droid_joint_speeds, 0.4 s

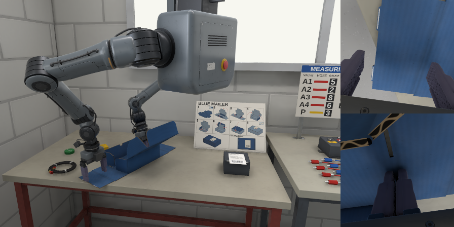R joints 69 14 -116 66 -66 9 -40, 402 -133 19, -34 -3 -94, 8 -100 0, 7. L joints 76 42 -125 100 -45 -16 -33, 380 239 37, 1 -5 -100, 5 -100 5, 90. Torso joints 572. Base. Camera -551 823 599, 62 -74 -26, -77 -64 0

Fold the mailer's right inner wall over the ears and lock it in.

[0.00, 0.00, 0.00, 0.00, 0.00, 0.00, 0.00, 0.94, -0.12, -0.11, 0.00, -0.15, 0.08, -0.01, -0.03, 0.04, 0.000, 0.000, 0.000, 0.000]
